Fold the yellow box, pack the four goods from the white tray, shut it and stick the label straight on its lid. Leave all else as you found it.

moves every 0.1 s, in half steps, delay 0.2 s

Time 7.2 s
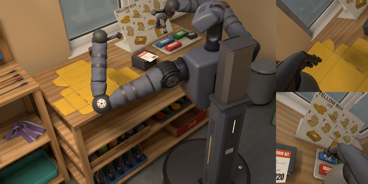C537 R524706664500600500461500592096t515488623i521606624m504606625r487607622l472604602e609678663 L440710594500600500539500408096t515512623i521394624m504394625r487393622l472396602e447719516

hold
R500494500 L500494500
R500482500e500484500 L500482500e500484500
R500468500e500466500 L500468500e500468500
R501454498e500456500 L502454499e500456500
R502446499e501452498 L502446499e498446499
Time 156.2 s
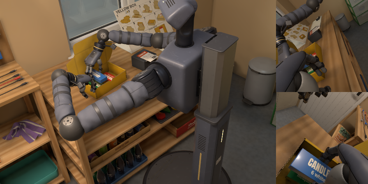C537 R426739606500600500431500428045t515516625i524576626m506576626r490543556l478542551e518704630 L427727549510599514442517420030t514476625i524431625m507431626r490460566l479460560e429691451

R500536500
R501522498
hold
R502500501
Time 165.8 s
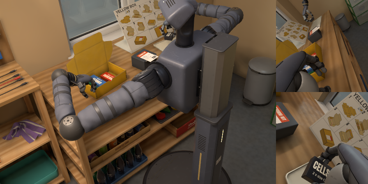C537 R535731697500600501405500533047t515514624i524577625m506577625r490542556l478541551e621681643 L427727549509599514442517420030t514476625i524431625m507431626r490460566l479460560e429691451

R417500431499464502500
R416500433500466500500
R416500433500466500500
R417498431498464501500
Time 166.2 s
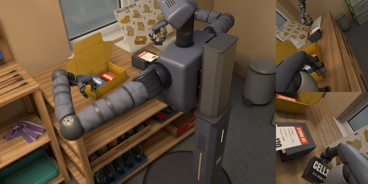C537 R519731684500600500400500509047t515514624i524577625m506577625r490542556l478541551e611690648 L427727549509599514442517420030t514476625i524431625m507431626r490460566l479460560e429691451

R417498431498464501500
R416498433500466500500
R416500433500466500500
R416498433500464500500e410516505
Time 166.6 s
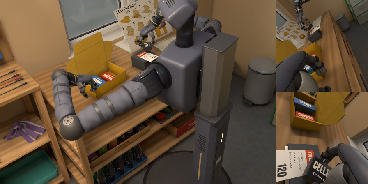C537 R500731669500600500402500482047t515514624i524577625m506577625r490542556l478541551e595699652 L427727549509599514442517420030t514476625i524431625m507431626r490460566l479460560e429691451

R417498431500464500500
R419498431499468502500
R419502431499472502500
R416504433502476501500
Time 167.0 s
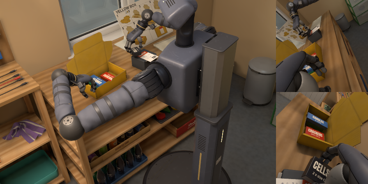C537 R480731653500600500411500454047t515514624i524577625m506577625r490542556l478541551e574704654 L427727549509599514442517420030t514476625i524431625m507431626r490460566l479460560e429691451

R416506433500480500500
R418506433499482502500
R419508431499484502500
R419508431502484501500
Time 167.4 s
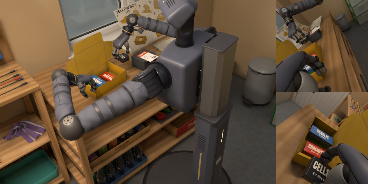C537 R461732638500600500422500438047t515514624i524577625m506577625r490542556l478541551e553706650 L427727549509599514442517420030t514476625i524431625m507431626r490460566l479460560e429691451

R424506437502486501500
R454504461499492502500
R487500486499498502500
R502498501
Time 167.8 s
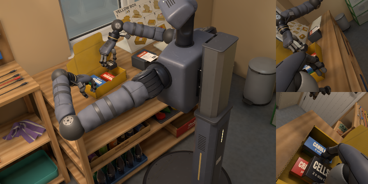C537 R443734624501600500430501429047t515514624i524577625m506577625r490542556l478541551e534705642 L427727549509599514442517420030t514476625i524431625m507431626r490460566l479460560e429691451

hold
hold
hold
R500522500e504504501
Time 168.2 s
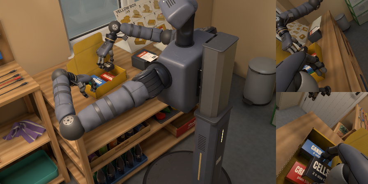C537 R442734622500600500431500428047t515514624i524577625m506577625r490542556l478541551e532705641 L427727549509599514442517420030t514476625i524431625m507431626r490460566l479460560e429691451

R501544502500498500500
R501556502
R498552499
R501542498
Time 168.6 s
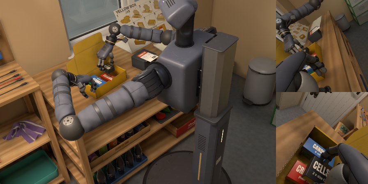C537 R441737622500600500431500428047t515514624i524577625m506577625r490542556l478541551e533706641 L427727549510599514442517420030t514476625i524431625m507431626r490460566l479460560e429691451

R501528498
R502516501
hold
hold
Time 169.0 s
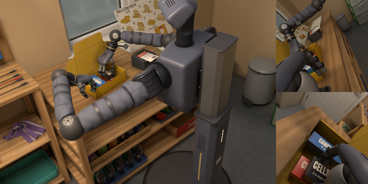C537 R441748622500600500431500427047t515514624i524577625m506577625r490542556l478541551e533711639 L427727549510599514442517420030t514476625i524431625m507431626r490460566l479460560e429691451

hold
Rt500508499i500496499m500496499
R500498500t500501500i500500501m500499500
R500496500t500499500i500502500m500502500
R500490500t500498500i500503500m500503500
R500460500t500496500i500504500m500504500
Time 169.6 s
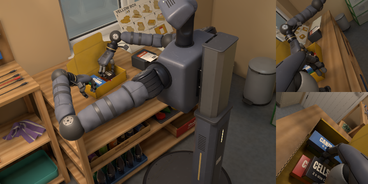C537 R441749622500600500431500427049t515514624i524577626m506577625r490542556l478541551e534711639 L427727549510599514442517420030t514476625i524431625m507431626r490460566l479460560e429691451

R502432501t500496500i500504500m500505500r500499502l500499501
R509424506497502503500t500498500i500503500r501497503l501497503
R521434514494504507500r500499506l501498505
R541456532489508512500t500501500r500499504
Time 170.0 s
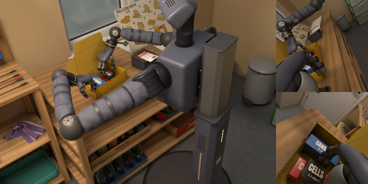C537 R441741622500600500431500427057t515510625i524582626m506582625r490542557l478541551e533708640 L427727549510599514442517420030t514476625i524431625m507431626r490460566l479460560e429691451

R561474545483512518500r500500503l500500502e588520535
R571484552478514521500r500500502l500500502e605528532
R573486552477512523500r500500502
R570486549479512524500r500500502l500500502
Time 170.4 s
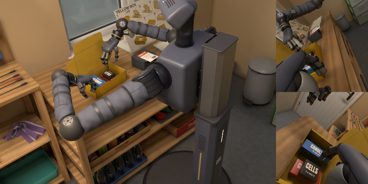C537 R449730628490599493428488432059t515510624i524583626m506584625r490540562l479539556e545708646 L427727549510599514443517420030t514476625i524431625m507431626r490460566l479460560e429691451

R564488546480512520500r500500502
R540492529487508511500r500500502l501500502
R514498510
R500500500500500500500
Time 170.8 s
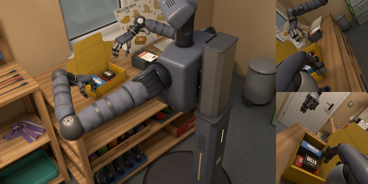C537 R464727638472594479426465443058t515510624i524583626m506584625r490540565l478539558e567714649 L427727549510599514442517420030t514476625i524431625m507431626r490460566l479460560e429691451

hold
R500500500500502500500t500504500i500496500m500496500 L499498502500498500500
R498494506494514498500t500512500i500488500m500488500 L488492513499484496500
R499488510489528495500m500488500 L474488526499472489500
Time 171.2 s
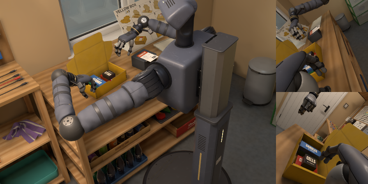C537 R466726639470593478425463445058t515510624i524583626m506584625r490540566l479539560e569715649 L427727549510599514443517420030t514476625i524431625m507431626r490460566l479460560e429691451

R499486512486532492500t500502500i500499500m500497500 L469486533499466487500
R499486512486534492500t500504499i500497499m500498499r500500499l500500499 L470484534499464487500
R499484512487534495500t500502500i500496500m500497500r500500501l500501500 L471484532499464487500
R499484512487534495500t500504500r500500501l500500501 L469484531501464488500
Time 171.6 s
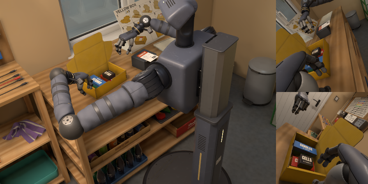C537 R465724641469592476416462461038t515520625i524573626m506573625r490540566l479539560e572714649 L422725554513598515459519411030t514476625i524431625m507431626r490460566l479460560e428691453

R497484512487532493500t500502500i500499500m500499500r499500500l500500501 L469486531501464488500
R499484512487532493500t500509499i499496499m500496499r500500498l500500498 L469486531499464487500
R499484512487534495500t500502500i500498500m500499500r500500499l500500499e517482507 L469484531499464487500
R499484510487534495500t500505499i500497499m500497499r500500499l500500499 L471484532499464489500
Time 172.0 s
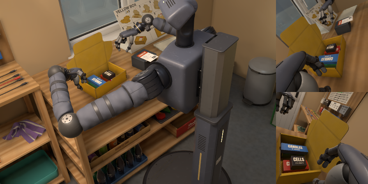C537 R465721643468591475408463484032t515523624i524570626m506570625r490540567l479539560e576712650 L417722560518597518483521404030t514476625i524431625m507431626r490460566l479460560e427692456

R501484511487534493500t500497500i500502500m500501500r500500501l500500501 L471484532499464489500
R499486512487534493500 L471484532499464487500
R497484512487532493500m500502501 L471486532499464487500
R499484512486532492500 L469486531499464489500
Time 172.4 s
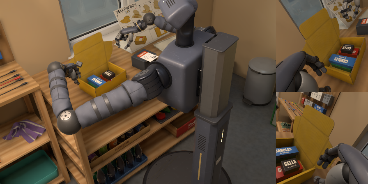C537 R465718646466591474406468511024t515528624i524567625m506568624r490540565l478539559e579709651 L410718567522595522511520403030t514476625i524431625m507431626r490460566l479460560e425691460

R499484512486534492500 L471484532499464489500
R497484512487534495500 L471484532499464487500e489490526
R491486510487534495500 L473486532501464488500e489488528
R484488512487534493500 L475486533499464487500
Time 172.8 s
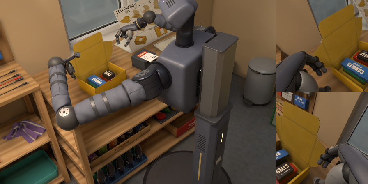C537 R464714649464590474412477541030t515525624i523569625m506570625r490540566l478539559e578708652 L403715576524593528542516411030t514476625i524431625m507431626r490460566l479460560e423691465

R476488512487532493500 L476488535499464487500
R469486515487532493500 L478488538499464489500
R465488516487534493500 L479488540499464489500
R461490515487534493500 L481490541499466487500
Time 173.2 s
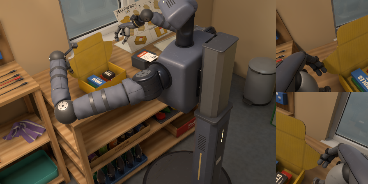C537 R461711652462589474424486563030t515525624i523569625m506570625r490540566l478539559e571707653 L397712583525591534566510425030t514476625i524431625m507431626r490460566l479460560e420689472

R460496512487530493500 L484494539499468487500
R463502509491526494500 L486500536501470490500
R471518501495516497500 L496516530499480496500
R477532492 L506532524
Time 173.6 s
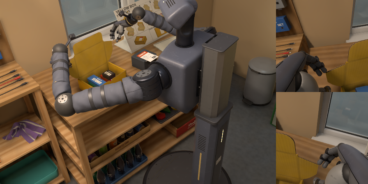C537 R453709655461588475441497581030t515525624i523569625m506570625r490540566l478539559e558706652 L393710592524589539583502445030t514476625i524431625m507431626r490460566l479460560e418688483

R480540489 L511540521
R482540489 L512540518
R490524491 L508526510
L503508505
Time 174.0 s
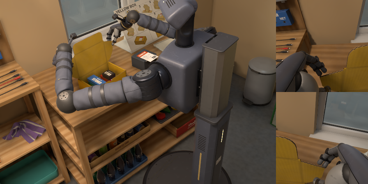C537 R447715654460588475447500585030t515525624i523569625m506570625r490540566l478539559e553708649 L393715598522589541588500452030t514476625i524431625m507431626r490460566l479460560e418691489

hold
R502500501
Rt500503500i500497500m500496500 Lt501494500i500503501m500505500
Rt500504500i500496500m500495500 Lm500506500
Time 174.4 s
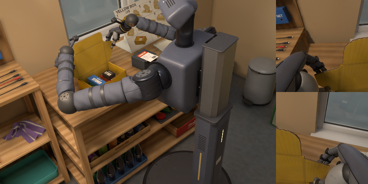C537 R446718653460588475447500585030t515525624i523569625m506570625r490540566l478539559e552709649 L394719600522589541588500452030t514476625i524431625m507431626r490460566l479460560e419692490

Ri500496500m500495500 Lt500494500i500505500m500506500
Rt500503500i500496500m500495500 Lt500495500i500507500m500506500
Rt500503500i500496500m500495500 Lt500495500i500506500m500506500
Ri500496500m500495500 Lt500495500i500506500m500506500
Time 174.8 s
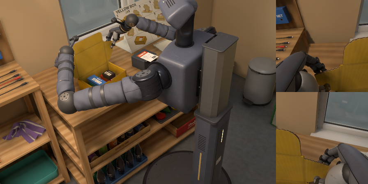C537 R446718653460588475447500585022t515528624i523566625m506565625r490540566l478539559e552710649 L394719600522589541588500452020t515470625i524434626m507436626r490460566l479460560e419692490

Rt500503500i500496500m500495500 Lt500494500i500507500m500506500
Rt500503500i500496500m500495500 Lt500494499i500507499m500506499
Rt500503500i500496500m500494499 Lt500494499i500507499m500506499
Rt500503500i500495500m500494499 Li499502499m499503498
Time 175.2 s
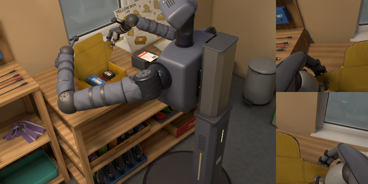C537 R446718653460588475447500585014t515531624i523561625m506559626r490540566l478539559e552709649 L394719600522589541588500452006t515464625i524443626m507443626r490460566l479460560e419692490

Rt500503500i500495500m500500499 Lt501489496i499504498m499506497r500499498l500500498
Rt500503500i500495500m500502500 Lt502482493i498506497m499509495r500500497
Rt499503500i500495500 Lt502481492i498507497m499510495r500500497l500500497
Rt499504500i500497500 Lr500500497
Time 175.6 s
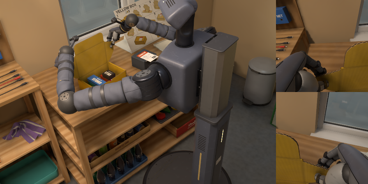C537 R446718653460588475447500585005t516535624i524556625m506554625r490540566l478539559e552709649 L394719600522589541588500452001t515462625i523448625m506445626r490460566l479460560e419692489

Ri500499500 Lr500500497l501499498
Rt501500500i500497499m500499500 Lt503483493r500500497l501499498
Rt501506498i499494498m500496498r500500499l501500499 Lr500500497l500499498
Rt501513495i497491496m500493496r500500497l501500497
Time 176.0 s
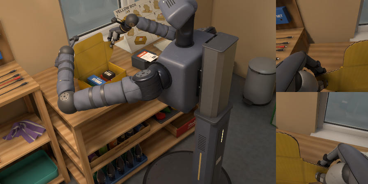C537 R446718653460588475447500585001t515538624i524552626m506557625r490540566l478539559e552709649 L395719600522589541588500452000t514460624i523449624m506445626r490460561l479460556e419693490

R501500496500504500500t502517493i497490496m499492496 L501498496501496498500r500499497l500500498
R507500489499516502500r500500497l501500497 L508498492502484499500
R513498481499528504500t502516494i497490496r500500497e501504498 L518498486504470499500l500499498
R517500475498534506500r500500497l500500498e498512493 L525500484507464498500
R515500475498536508500t503516494r500500497l500500498e492516490 L526500486509464498500m500511494r499499499l500499499
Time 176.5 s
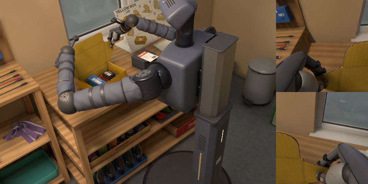C537 R446718653458588477452500588000t515540623i524551626m506555625r490540563l479539556e552710648 L395719599520588543590500457000t514460624i523449624m506445626r490459557l479459553e419693489

R511500474495534513500r500500497l500500498 L527500493513466497500
R507502473495532517500 L530500497518468496500e503514497
R505502472496530522500t505515494m500491496r500501498l500501498 L533500500521470497500m498513494r500499499e504516501
R504502470496530524500 L534502503523472498500t508486495i499507497
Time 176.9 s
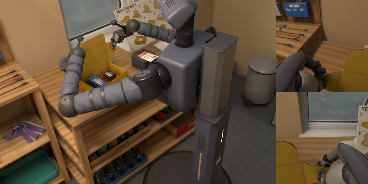C537 R449718649448585488476499597000t513540623i523550625m506556625r490540559l479539554e552713646 L399719596508585552598501482000t513459623i523449624m507444626r490458556l478458551e419695487

R501504465498528524500t508513495m500489495l500501499 L536504505527474499500
R498506462499524527500t509512496i497489495m499488494r500501499l500501499 L537506508529476501500t510487496i498508497m498515493r500499500
R496508462501522529500 L539508510529478501500
R493510463501522529500i496484493m499491496r499501499l500501499 L537512510528478503500t508486495i497512495m500511494
